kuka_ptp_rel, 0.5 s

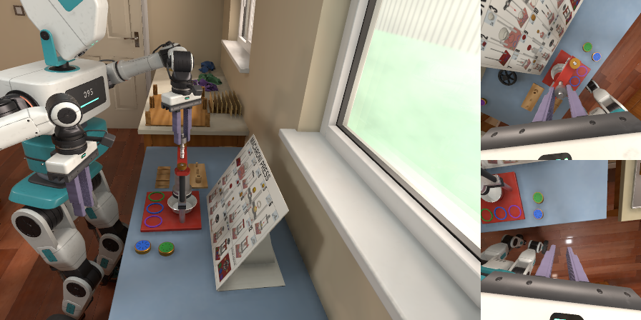R joints 105 79 -85 123 -76 106 41, 340 -350 267, 0 0 -100, 8 -100 0, 29. L joints 111 10 -91 76 -70 97 37, 471 9 317, 0 0 -100, -49 -87 0, 29. Torso joints 374. Base. Camera 798 -891 786, -11 86 -49, 98 18 9

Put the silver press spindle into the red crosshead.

L: PTP_REL {A1 -3.24, A2 -0.42, A3 4.66, A4 -0.16, A5 -4.11, A6 3.31, A7 -59.95}
L: GRIP(25.1)
